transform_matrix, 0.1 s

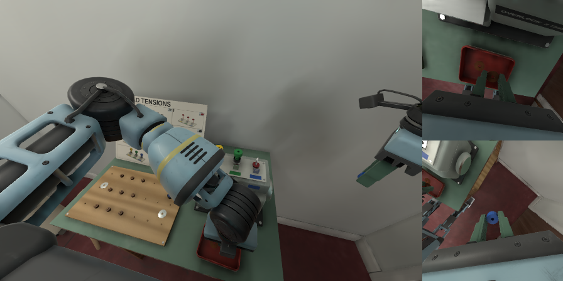R 448 -267 252, 1 0 -100, 75 -66 0, 25. L 314 1 41, 0 0 -100, 0 -100 0, 25. Base. Head 13 41. Camera 203 19 505, 73 17 -66, 23 -97 0
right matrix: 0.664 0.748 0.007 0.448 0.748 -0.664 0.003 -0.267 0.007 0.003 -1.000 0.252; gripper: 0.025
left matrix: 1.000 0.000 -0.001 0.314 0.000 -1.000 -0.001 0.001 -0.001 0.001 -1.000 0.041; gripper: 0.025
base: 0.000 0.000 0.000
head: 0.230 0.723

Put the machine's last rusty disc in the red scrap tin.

right gripper: 0.018
left matrix: 1.000 0.001 -0.001 0.314 0.001 -1.000 -0.001 0.001 -0.001 0.001 -1.000 0.033; gripper: 0.023
head: 0.228 0.723
